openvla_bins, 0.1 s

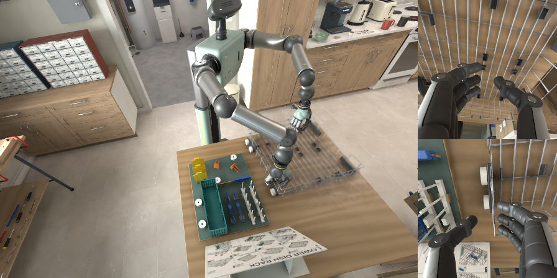R 346 225 964, 10 70 70, 97 -23 9, 33, tips 0 -26 145, 23 25 147, 0 25 146, -23 24 147. L 551 -60 1119, 16 79 59, 94 -30 15, 21, tips 0 20 145, 23 -19 146, 0 -18 146, -23 -18 147. Base. Camera 1014, -10 -66 -75

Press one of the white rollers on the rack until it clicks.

129 137 138 128 128 128 67 128 128 128 128 128 128 128 128 128 128 128 128 128 128 128 128 128 128 43 128 128 128 128 128 128 128 128 128 128 128 128 128 128 128
